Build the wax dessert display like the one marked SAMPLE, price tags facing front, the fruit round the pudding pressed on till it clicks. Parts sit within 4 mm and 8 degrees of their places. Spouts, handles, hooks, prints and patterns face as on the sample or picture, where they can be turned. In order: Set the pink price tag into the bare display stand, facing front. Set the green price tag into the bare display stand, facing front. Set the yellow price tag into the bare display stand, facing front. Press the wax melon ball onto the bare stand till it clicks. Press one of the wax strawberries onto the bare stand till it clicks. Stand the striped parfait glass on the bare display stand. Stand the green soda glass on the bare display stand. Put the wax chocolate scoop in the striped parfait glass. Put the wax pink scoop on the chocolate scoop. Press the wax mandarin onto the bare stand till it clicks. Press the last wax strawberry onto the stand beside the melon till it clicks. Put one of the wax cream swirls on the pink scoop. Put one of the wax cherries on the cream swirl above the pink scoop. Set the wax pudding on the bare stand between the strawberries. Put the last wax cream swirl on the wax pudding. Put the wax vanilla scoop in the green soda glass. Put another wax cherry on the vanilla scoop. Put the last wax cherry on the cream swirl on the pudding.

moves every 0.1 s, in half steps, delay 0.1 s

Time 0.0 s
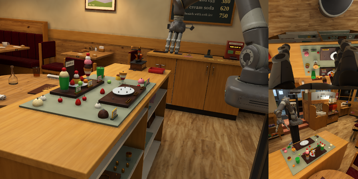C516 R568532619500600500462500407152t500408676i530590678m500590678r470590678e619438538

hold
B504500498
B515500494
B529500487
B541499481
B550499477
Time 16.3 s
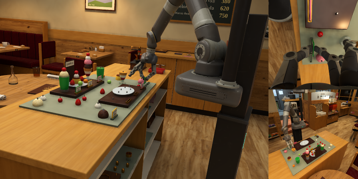C516 R525584629490599503405489530000t500487675i530602673m500510677r470605672e567445570

R476442419503502500500i500494503r500496502
R470452403504500498500
R466464393504500498500
R465476387r500496502
R466486388501500498500
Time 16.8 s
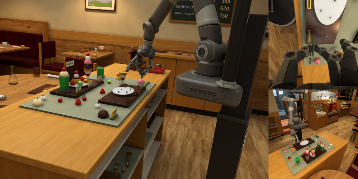C516 R517570604491599507405489530000t500487675i530595676m500510677r470602673e570433548

R466492388504500498500
R463498386r500497501
R464502384501500498500
R466508388504500498500
R466514388r500498501
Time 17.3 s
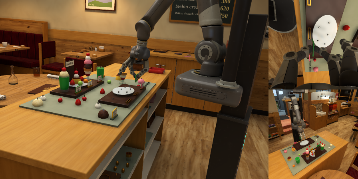C516 R508569572492599510405490530000t500487675i530595676m500510677r470597676e572429533

R465518387501500498500
R467524391501500498500
R470530403503500500500
R476532419
R482532446500500500500
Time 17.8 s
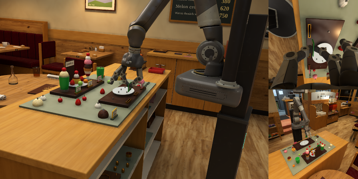C516 R499576543494599514405490529000t500487675i530595676m500510677r470595676e565430526

R489528470
R496518488
hold
R502502501
hold
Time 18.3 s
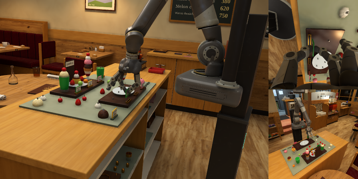C516 R497581537494599514405490529000t500487675i530595676m500510677r470595676e558432525

hold
hold
hold
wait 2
R501500498502500501500
R505502496
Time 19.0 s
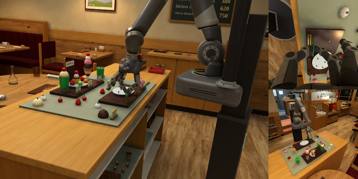C516 R497581537494599514405490529000t500487675i530595676m500510677r470595676e558432525

R509502494502500501500
R510502492
R510502492502498501500
R507504493
R503506495502500501500
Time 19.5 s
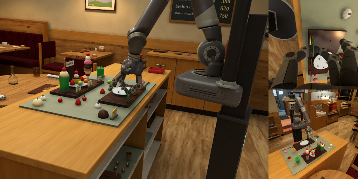C516 R499582535492598516405488528000t500487675i530595676m500510677r470595676e559431524

R501508498
R500508500
R500508500
R500508497
R500506497
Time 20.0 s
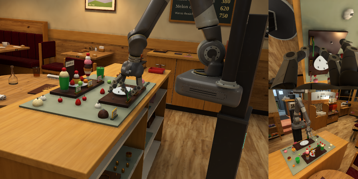C516 R499584535492598516405488528000t500487675i530595676m500510677r470595676e557432523

R500506497497500500500
R500506500496500502500
R500506500493500503500
R500506500493500503500
R502506504490500503500
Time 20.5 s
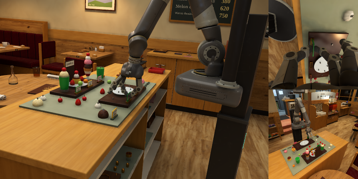C516 R499586534491599512405488529000t500487675i530595676m500510677r470595676e556433525

R501506506488500504500
R503506507490500503500
R502506504493500503500
hold
hold
